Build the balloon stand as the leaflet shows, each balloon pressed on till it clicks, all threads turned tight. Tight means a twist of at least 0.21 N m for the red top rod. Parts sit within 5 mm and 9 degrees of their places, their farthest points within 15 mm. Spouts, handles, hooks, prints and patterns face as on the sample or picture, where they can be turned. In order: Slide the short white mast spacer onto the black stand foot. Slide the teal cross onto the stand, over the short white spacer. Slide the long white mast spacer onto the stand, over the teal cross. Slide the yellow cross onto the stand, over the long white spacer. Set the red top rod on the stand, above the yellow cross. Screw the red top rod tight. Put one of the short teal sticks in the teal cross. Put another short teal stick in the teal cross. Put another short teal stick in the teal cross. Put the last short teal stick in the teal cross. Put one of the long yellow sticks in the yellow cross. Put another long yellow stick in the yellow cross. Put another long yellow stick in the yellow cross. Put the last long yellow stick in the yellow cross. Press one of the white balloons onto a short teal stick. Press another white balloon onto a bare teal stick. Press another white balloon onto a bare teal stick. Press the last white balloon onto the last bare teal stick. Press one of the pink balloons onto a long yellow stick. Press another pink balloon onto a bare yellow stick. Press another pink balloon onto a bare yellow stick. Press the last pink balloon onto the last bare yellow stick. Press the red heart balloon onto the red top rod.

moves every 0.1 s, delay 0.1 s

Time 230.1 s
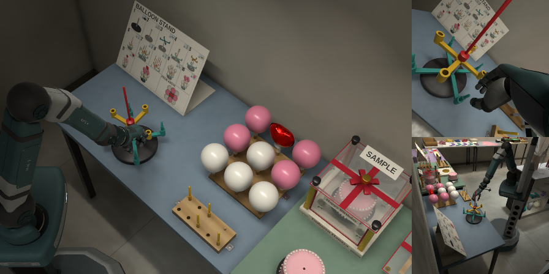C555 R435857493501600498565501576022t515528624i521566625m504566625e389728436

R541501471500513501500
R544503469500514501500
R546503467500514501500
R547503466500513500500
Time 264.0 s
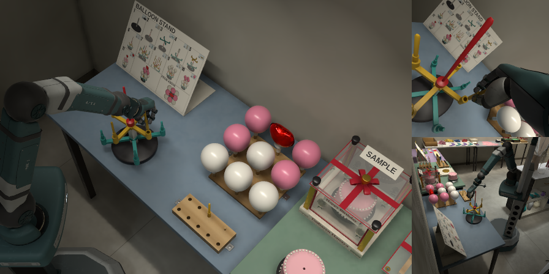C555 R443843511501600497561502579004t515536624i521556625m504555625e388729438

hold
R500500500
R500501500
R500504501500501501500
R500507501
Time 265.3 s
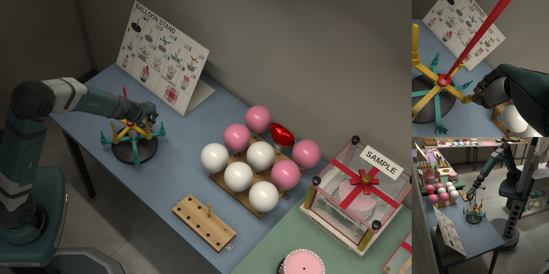C555 R443849511500600497562502578004t515536624i521556625m504555625e390731441

Rt501507498i500496498
R500501500t501508498i500495498m500497499
R500502500t501510497i500494498
R500504500t501514495i499491497m500495498
R500506500
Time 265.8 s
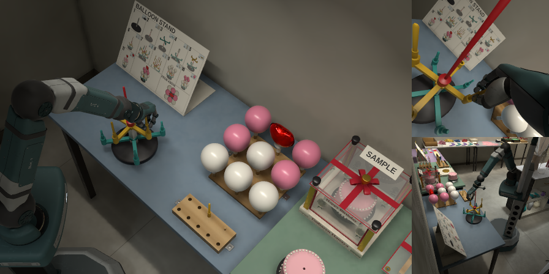C555 R443849511500600497562502578003t515537624i522555625m504555625e391731441

R500508500t501514495i499490496m500494497
R500510500
R500510499
R500511499m501495498
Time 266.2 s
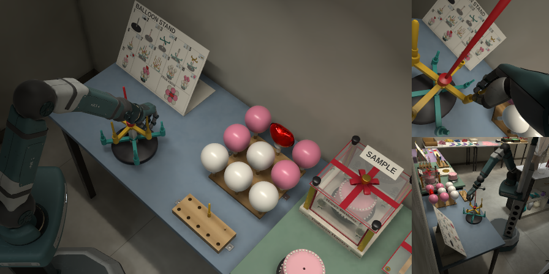C555 R443851511500600498562502578001t515538623i522554625m503554624e392732443

R500511499
R500511500
R500511500
R500510500
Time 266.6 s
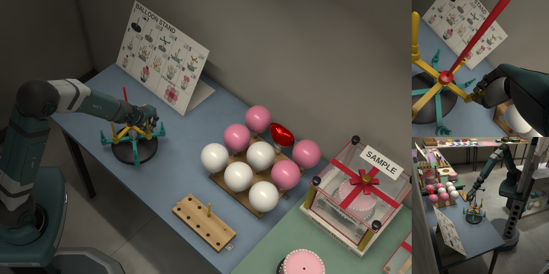C555 R443854511500600498562502578001t515538623i522554625m504554624e393733444

R500508499500500500500
hold
hold
hold
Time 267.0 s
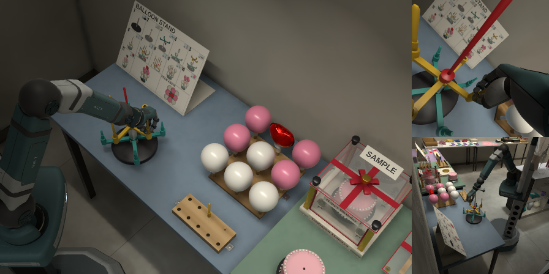C555 R443855511500600498562502578002t515537624i522555625m504554625e393734445

R500503500t501507498i499496498m500497499
R500502500t500501500i500499500m500499500
Rt500498500i500502500m500502500
R500500500t500496500i500504500m500504500
R500495500t500492500i500509500m500511500
R500488500t500491500i499510500m500512500
R500478500t500495500m500508500
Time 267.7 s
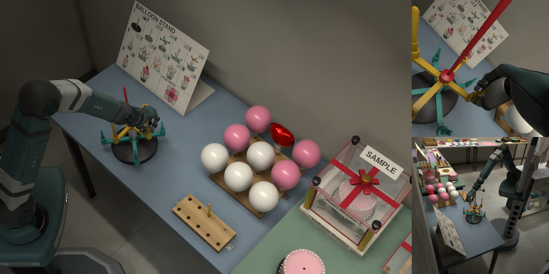C555 R443853511500600498562502578019t515530624i522563625m504564625e392733443

R500470499i499503501m500502501
R500465500t500500501i500500501
R500466500
R499475500
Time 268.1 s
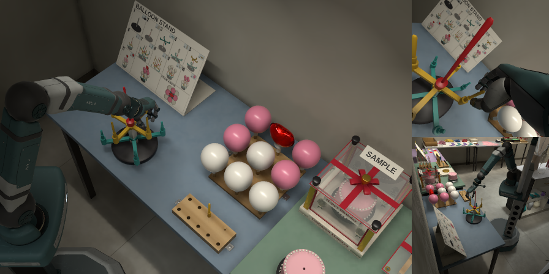C555 R443839511500600498562502578023t515528624i521566626m504566626e387728436

R500485500
R500493500
hold
hold
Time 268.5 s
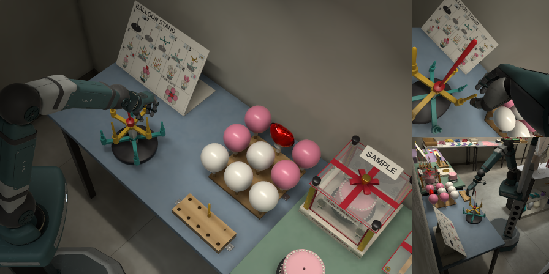C555 R443835511500600498562502578023t515528625i521566626m504566626e385726434

R500500500
R500499500
R500495500
R500490500
R500481500
R500475500
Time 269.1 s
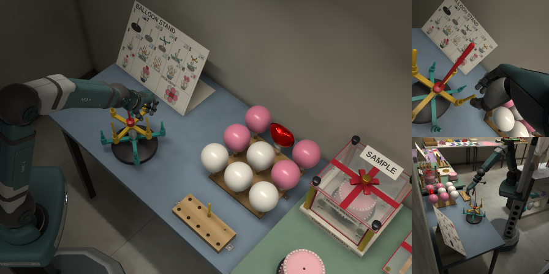C555 R443831511500600498562502578023t515528625i521566626m504566626e383725432

R500478499
R500486499
R500493500
hold
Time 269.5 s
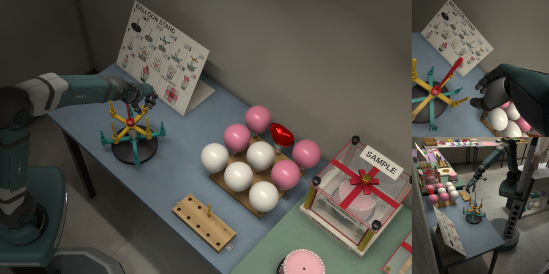C555 R443824511500600498562502578023t515528625i521566626m504566626e381724429

hold
hold
B500500497
B500500489
B500500478
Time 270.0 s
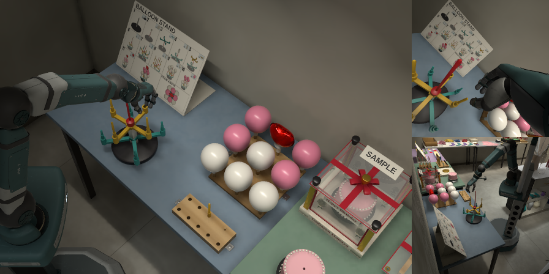C555 R444824510500600498562502578023t515528625i521566626m504566626e381724429

R501500499 B500500466
B500500455
B500500445
R501500499 B500500437
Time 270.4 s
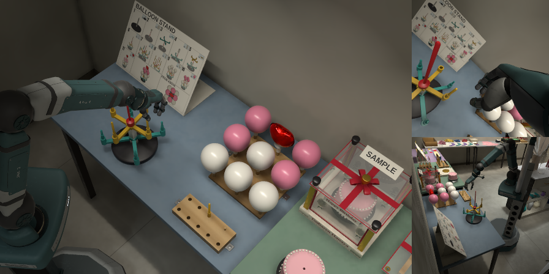C555 R454824499500600497571502571023t515528625i521566626m504566626e383724425

B500500431
B500500426
B500500423
B500500421
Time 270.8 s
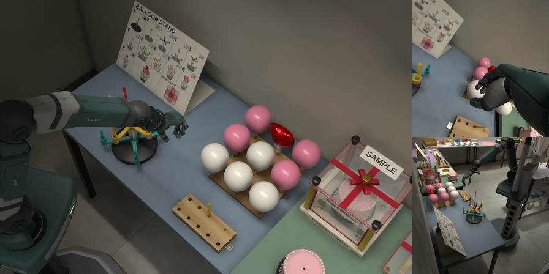C555 R473824471499600498586502552023t515528625i521566626m504566626e386724417

B500500422
B500500424
B500500428
B500500435
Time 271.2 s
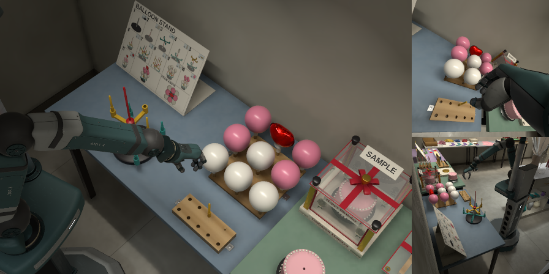C555 R483824444499600498594502533023t515528625i521566626m504566626e387724408

B500500442
B500500451
R500500500 B500500461
B500500473
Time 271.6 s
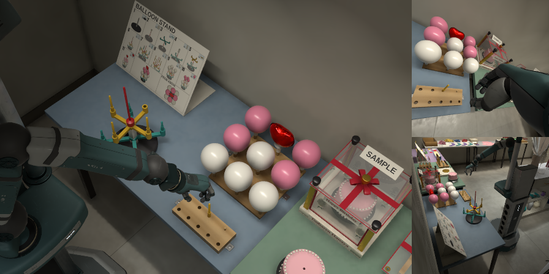C555 R488824422498600498598502517023t515528625i521566626m504566626e387724402

R500500501 B500500485
B502500496
B509500507
R500500500 B521500518
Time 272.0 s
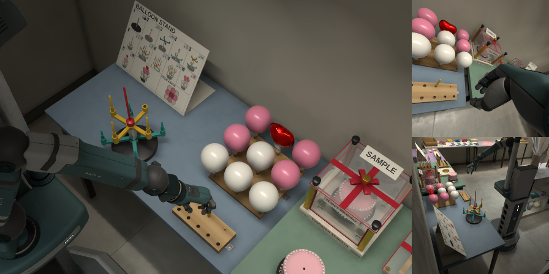C555 R488824416498600498599502514023t515528625i521566626m504566626e388724400

B534501529
B544502537
B553502544
R500500501 B559503548
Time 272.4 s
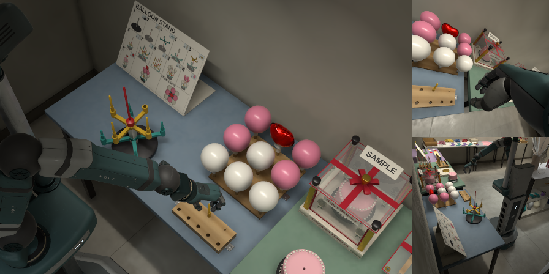C555 R498824419498600498597502523023t515528625i521566626m504566626e402724393

B564503552
B565503553
B564503553
B561503552
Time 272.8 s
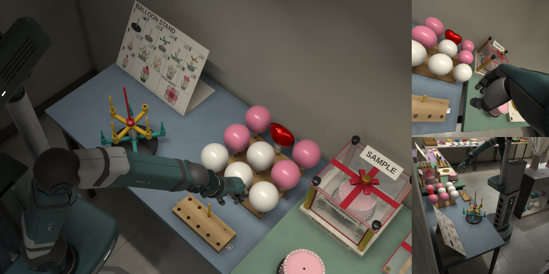C555 R516824426499600498592502538023t515528625i521566626m504566626e425724384

B555503546
B547502538
B538501530
B527501521
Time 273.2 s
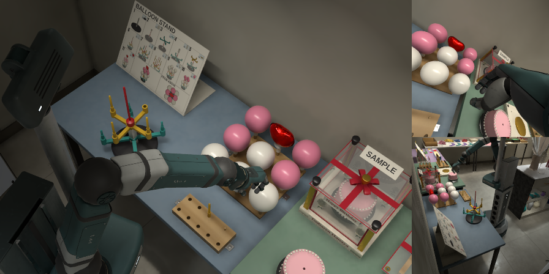C555 R530824433499600498587502550023t515528625i521566626m504566626e443724380

R499499500 B514501512
R499499499 B504501507
B499501514
B499501529
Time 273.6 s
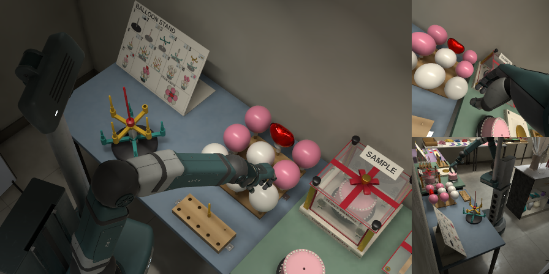C555 R533824435499600498585502553023t515528625i521566626m504566626e446724380

R500501501 B500501544
B500501556
B500501565
R499499500 B500501571
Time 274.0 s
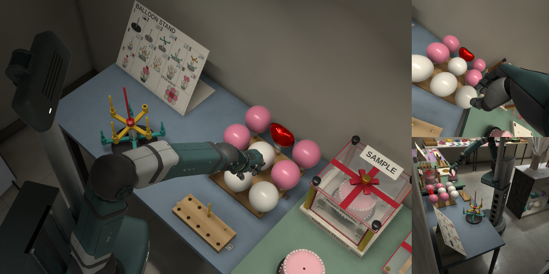C555 R522824452499600498577502564023t515528625i521566626m504566626e444724386

B500501573
B500501573
R500500500 B500501570
B499501564
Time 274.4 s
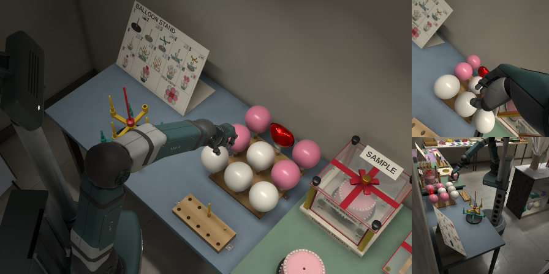C555 R502824475500600498561502579023t515528625i521566626m504566626e440724393

B499501554
B499501543
B500501529
R501500499 B500501514
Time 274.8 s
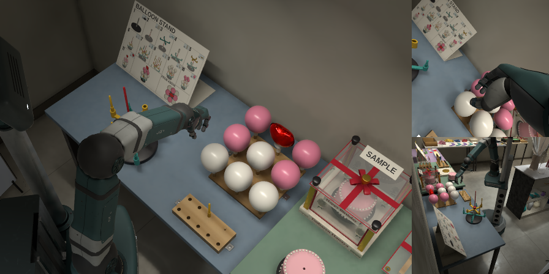C555 R485824488500600498548502588023t515528625i521566626m504566626e437724397

R501500499
hold
hold
hold
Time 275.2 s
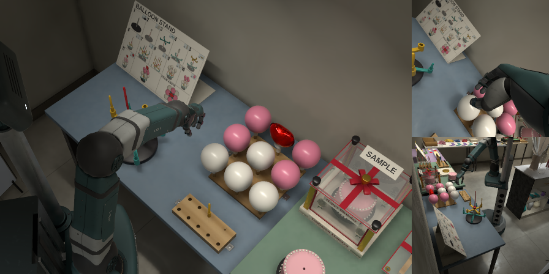C555 R484824489500600498547502588023t515528625i521566626m504566626e437724397

R502504495500501500500 B500500500
R503508489500502500500
R506515481500504500500
R509522472500505500500
